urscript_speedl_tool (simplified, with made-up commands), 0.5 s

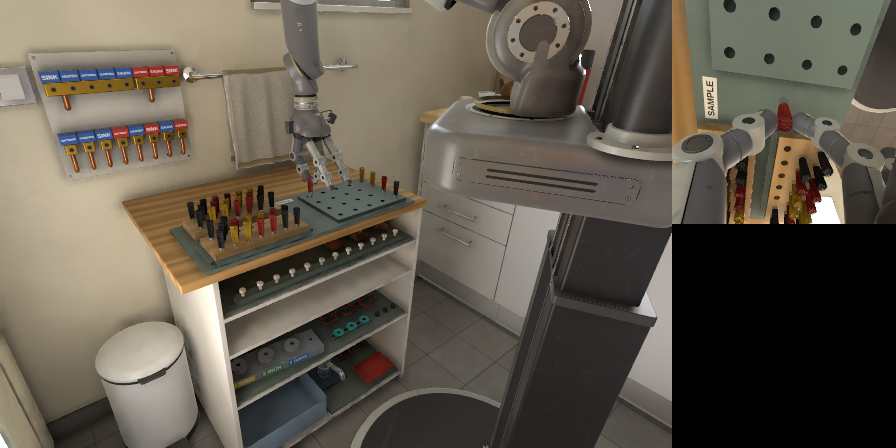R -67 366 1016, 3 100 -4, 69 -5 -73, 12, tips 0 -18 176, 30 112 167, 0 17 178, -30 111 167. Base. Camera 485, 0 45 89, 100 -1 0

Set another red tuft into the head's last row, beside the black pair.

speedl(in_tool([-0.234, 0.002, 0.001, 0.00, -0.01, 0.18]), a=5)
rq_move(255)
set_thumb([0.000, 0.000, 0.000])
set_index([0.000, 0.000, 0.000])
set_middle([0.000, 0.000, 0.000])
set_ring([0.000, 0.000, 0.000])
set_base([0.000, 0.000, 0.000])
